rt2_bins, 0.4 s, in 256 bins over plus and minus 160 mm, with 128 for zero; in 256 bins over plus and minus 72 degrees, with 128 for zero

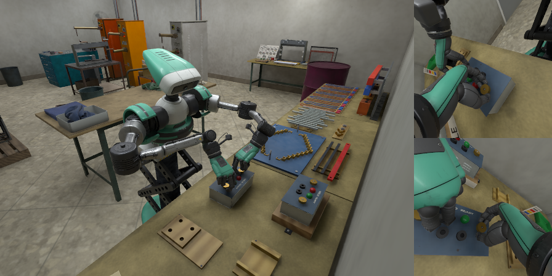R 520 -134 81, 0 0 -100, 97 -25 0, 23, tips 15 28 124, 24 67 125, 6 67 125, -9 41 57, -21 40 53. L 517 -1 83, 1 -1 -100, 41 91 0, 22, tips 16 -29 124, 24 -67 126, 6 -65 125, -9 -40 59, -21 -40 54. Base. Camera 936 -762 721, -56 68 -48, 78 63 -1

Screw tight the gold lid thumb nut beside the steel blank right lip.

0 126 128 130 128 128 201 185 129 126 128 128 129 128 128 130 128 128 128 128 128 128 128 127 129 130 128 128 201 176 128 130 128 128 124 128 128 124 128 128 128 128 128 128 128 128 128 128
